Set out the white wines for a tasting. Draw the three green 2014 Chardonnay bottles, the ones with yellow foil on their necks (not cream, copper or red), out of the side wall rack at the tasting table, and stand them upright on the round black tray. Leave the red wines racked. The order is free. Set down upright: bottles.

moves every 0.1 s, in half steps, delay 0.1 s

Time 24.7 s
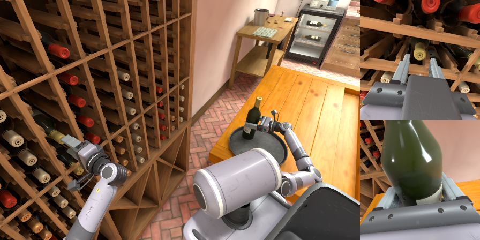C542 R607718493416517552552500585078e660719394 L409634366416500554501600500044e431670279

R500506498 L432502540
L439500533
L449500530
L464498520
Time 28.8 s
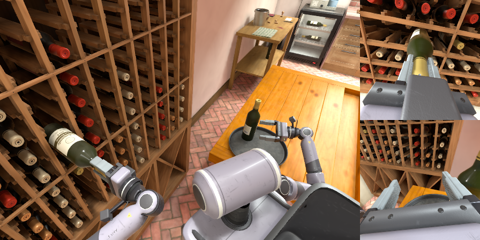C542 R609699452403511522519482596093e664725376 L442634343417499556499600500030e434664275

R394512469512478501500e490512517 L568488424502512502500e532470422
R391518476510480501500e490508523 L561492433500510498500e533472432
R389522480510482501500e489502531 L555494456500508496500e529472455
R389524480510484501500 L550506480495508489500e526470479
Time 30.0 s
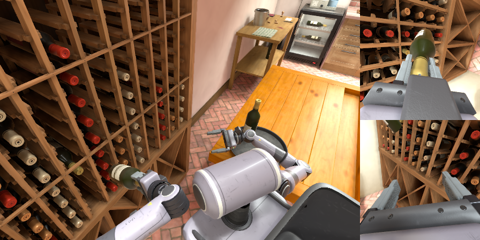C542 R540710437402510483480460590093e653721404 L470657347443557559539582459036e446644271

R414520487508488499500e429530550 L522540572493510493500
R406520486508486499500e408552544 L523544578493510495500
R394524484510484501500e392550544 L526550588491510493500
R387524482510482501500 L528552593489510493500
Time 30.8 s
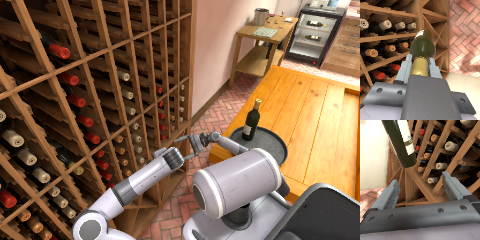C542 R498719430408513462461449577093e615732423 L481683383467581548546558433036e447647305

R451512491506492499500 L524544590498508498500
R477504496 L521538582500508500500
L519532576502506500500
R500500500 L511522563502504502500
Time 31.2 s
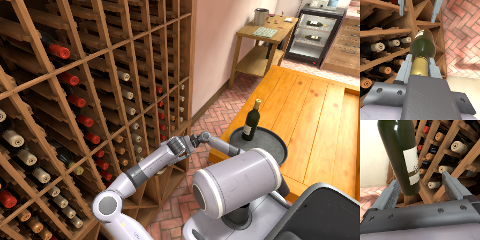C542 R489721429410514458457447573093e602733424 L486695401473586544545552427036e452653322

L507514549
L501500528
hold
hold
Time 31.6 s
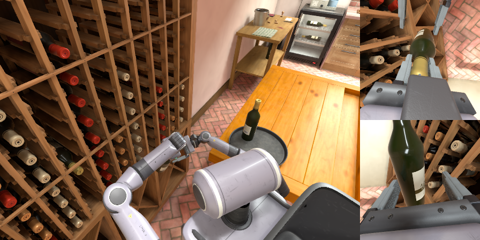C542 R489721429410514458457447573093e602733424 L487700410475587543544550426035e456657330

hold
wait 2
R502500500
R504500500
hold
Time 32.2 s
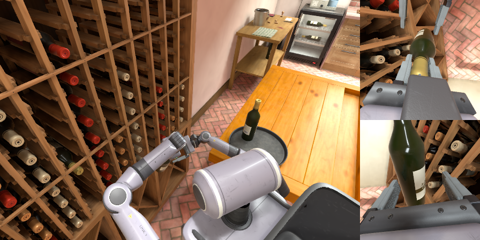C542 R489721429410514458457447573093e602733424 L487699410475586543544550426035e457657330

hold
hold
R497504488496500496500
R489510477491500495500
R478516462489500493500
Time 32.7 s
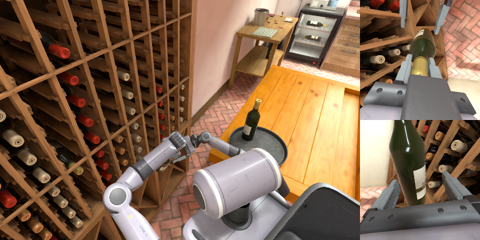C542 R489722428410515458457448574093e602733424 L487699410475586543544550426035e457657330

R465518456487500491500
R453510453491498493500
R447504460496500496500
R457500471
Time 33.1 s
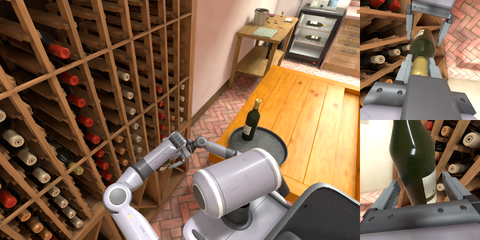C542 R482725420412516456454457577093e597734423 L487699410475586543544550426035e457657330

R472500481500500500500
R487498489
hold
hold
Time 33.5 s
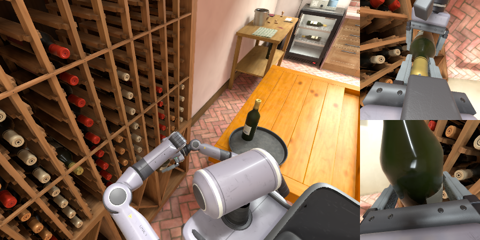C542 R475726415412516456454457578093e592734422 L487699410475586543544550426035e457657330

R502498500500500500467
hold
hold
hold
hold
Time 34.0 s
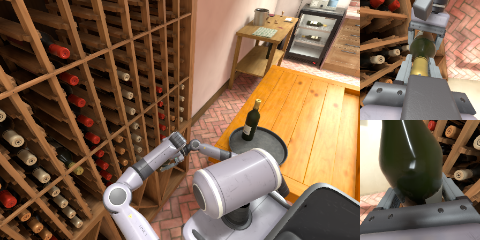C542 R475725416412516456454457578078e592734422 L487699410475587543544550426035e457657330

hold
hold
hold
L502498498500500500500
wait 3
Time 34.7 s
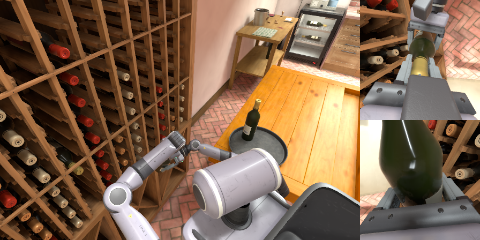C542 R475726416412516456453458578078e592734422 L487700410476588542545548425035e457658330

hold
hold
L502498498500500500500
hold
hold
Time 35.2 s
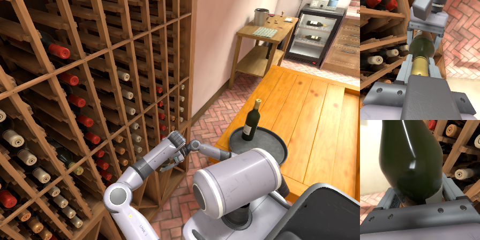C542 R475726416412516456453458578078e592734422 L487700409477588541545547424034e457658330

L500496500
L500496500504500502523
hold
hold
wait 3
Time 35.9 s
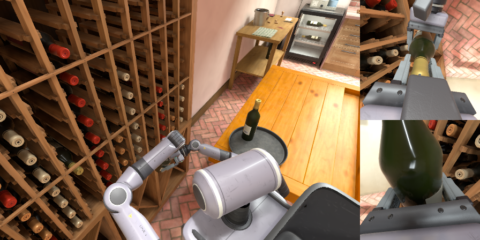C542 R475727415412517456453458578078e592734422 L487699410477588541545547424055e457658330

hold
hold
hold
hold
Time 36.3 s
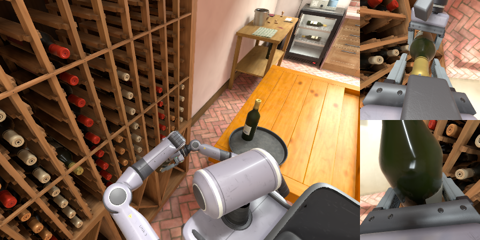C542 R475726415412516456454458578078e592735422 L487700410476588542545548425056e456658330

hold
hold
L504498500
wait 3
R513480507 L493480491
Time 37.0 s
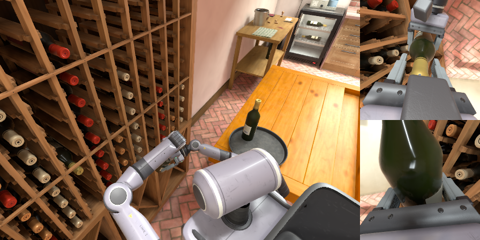C542 R475726415412516456454458578078e592734422 L487700410476588542545548425056e457658330

R528464515 L480460482
R551444527500504502500 L465442472502498500500
R572432532498506502500 L454438465502496500500
R591438538496514500500 L452450463508488495500
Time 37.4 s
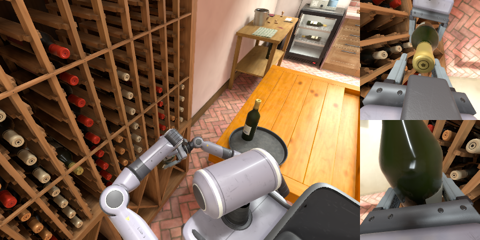C542 R480721418411516457454458578078e596732424 L483693407476587542545549425056e454655327

R601452539492520501500 L454468465511478493500
R605466537490524501500 L456484469515472492500e473496455
R607470537488526501500 L459490472517470490486e475498456
R610470534488528501500 L459494472519468490500
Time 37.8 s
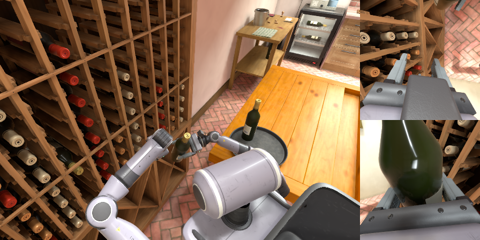C542 R500712426406514468465462586078e618727425 L473685400474585545557552436056e448654317

R606472535490528501500 L459494472519468490500
R588476529492522501500 L467496477515474492500
R569482523494518501500e573440470 L474496483511480493500
R559484520494516501500e561448469 L478498484510482495500
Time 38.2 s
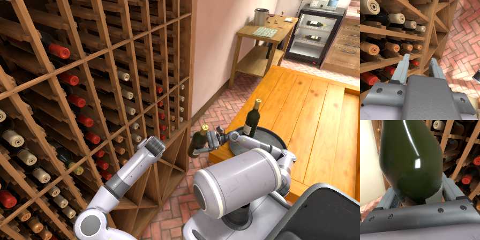C542 R522707433402511484482469593078e642717418 L465684395469581550572554457042e443655309

R557484520496516498500e550472464 L480498482510484495500
R561484519496514498500e539506455 L478496482511482495500
R565486521494516501500e530536444 L476496483511482493500
R571486524492518501500e523552439 L474496481511480493500
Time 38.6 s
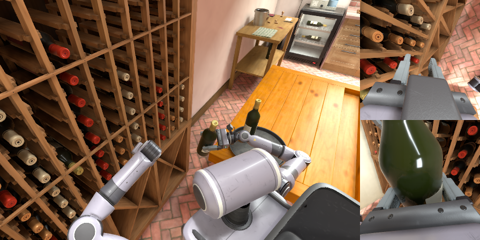C542 R534705436401511494491474596078e653712410 L460684392466579552579553470042e441656304

R584488529492520501500e520556429 L467496477513476492500
R602490535492522501500e521552421 L461494474517472492500
R613494536490524501500e519544417 L458494470519468490500
R615500536490524501500e514536422 L458496470519468490500
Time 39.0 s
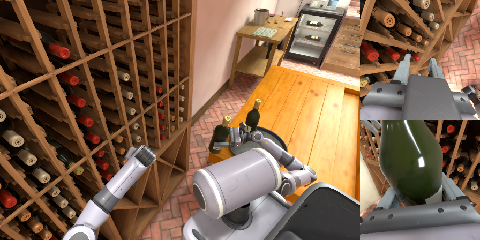C542 R551703442401511507505479598078e657723395 L454683387462575553586550490042e438657298

R613502536490522501500e509528433 L458494470517468490500
R615504536490522501500e506522441 L458496470517468490500
R614504534492522501500e504516449 L458496468519468490500
R616506533492522499500e505508457 L456496469519468490500
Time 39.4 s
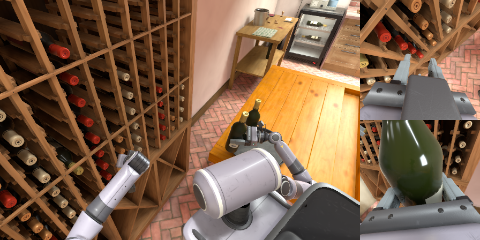C542 R575704449403511522520486597078e659730380 L445682382455572553589543517042e436659291

R616506533490520499500e506502465 L456496469519468490500
R616504533490520501500e507498473 L458496468519468490500
R615504536492520501500e506496483 L458496468519468488500
R611506540492520501500e507490493 L458496468517468488500
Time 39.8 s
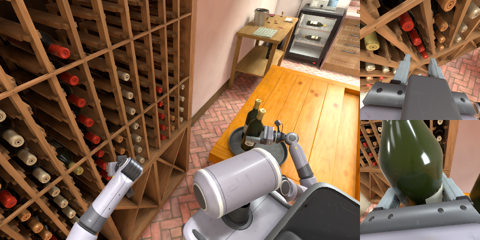C542 R598706456407513535534492594078e660731373 L436682375448568552584533542042e434662284

R606508551492520501500e509484509 L456496469517468490500
R599510559492518499500e511478525 L456496469519470490500
R590510567494514499500e508474539 L456496469519470490500
R580510568494512499500e505472548 L458496468519468490500
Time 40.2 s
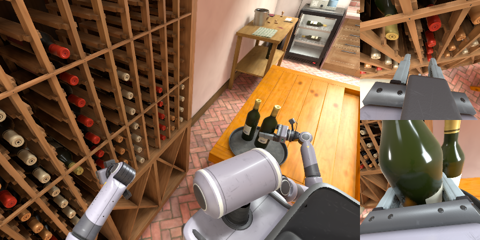C542 R620709466413515547547497588078e662729374 L427681369442566548574519564042e433665279

R560508556496508500500e503476542 L460498470517468490500
R540504538498506500500e503480530 L460498470517472490500
R520496518 L469498475513478492500
L480498482508486495500
